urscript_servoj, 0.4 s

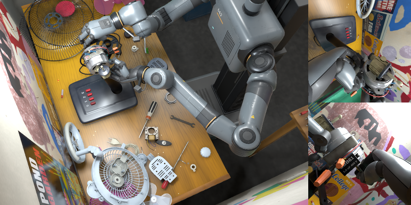R joints 44 12 -20 109 -8 -77 20, 675 -89 391, 64 -10 -77, 76 21 61, 0, tips 15 44 121, 24 50 124, 6 49 121, -14 43 56. L joints 68 72 -68 126 38 -27 -135, 617 2 373, 58 -78 25, -29 8 95, 5, tips 18 -31 107, 25 -63 109, 6 -43 72, -13 -40 64. Torso joints 589. Base. Camera 675 587 1384, -16 -35 -93, -94 33 4
servoj([0.7712, 0.2165, -0.3556, 1.9063, -0.1439, -1.3490, 0.3456]) # right
rq_move(255) # right
set_thumb([0.015, 0.044, 0.121]) # right
set_index([0.024, 0.050, 0.124]) # right
set_middle([0.006, 0.049, 0.121]) # right
set_ring([-0.014, 0.043, 0.056]) # right
servoj([1.1930, 1.2494, -1.1938, 2.1950, 0.6605, -0.4696, -2.3556]) # left
rq_move(240) # left
set_thumb([0.018, -0.031, 0.107]) # left
set_index([0.025, -0.063, 0.109]) # left
set_middle([0.006, -0.043, 0.072]) # left
set_ring([-0.013, -0.040, 0.064]) # left
set_torso([0.589])
set_base([0.000, 0.000, 0.0000])

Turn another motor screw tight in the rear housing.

servoj([0.7751, 0.2159, -0.3564, 1.9096, -0.1429, -1.3560, 0.3437]) # right
set_thumb([0.022, 0.072, 0.106]) # right
set_index([0.023, 0.032, 0.115]) # right
set_middle([0.006, 0.041, 0.116]) # right
set_ring([-0.013, 0.043, 0.057]) # right
servoj([1.2939, 1.2775, -1.2574, 2.1943, 0.8357, -0.4529, -2.4437]) # left
rq_move(255) # left
set_thumb([0.018, -0.035, 0.107]) # left
set_index([0.025, -0.057, 0.109]) # left
set_middle([0.006, -0.043, 0.074]) # left
set_ring([-0.013, -0.040, 0.066]) # left
set_base([0.000, 0.000, 0.0003])
